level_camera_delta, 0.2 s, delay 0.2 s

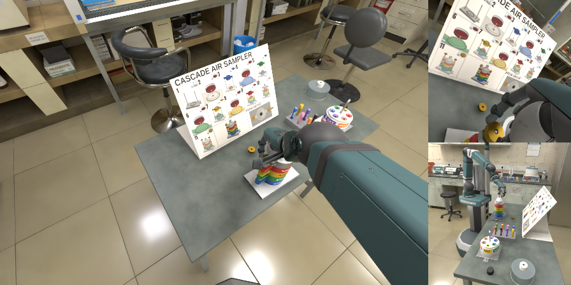R 145 448 296, 0 100 0, -2 0 100, 2, tips 1 34 124, 27 59 125, 7 44 70. Base. Head 70 52. Camera 1422, 0 79 62, 100 0 0

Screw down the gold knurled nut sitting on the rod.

R500500500500500500498t516512496i493489495m500500499 B500500500
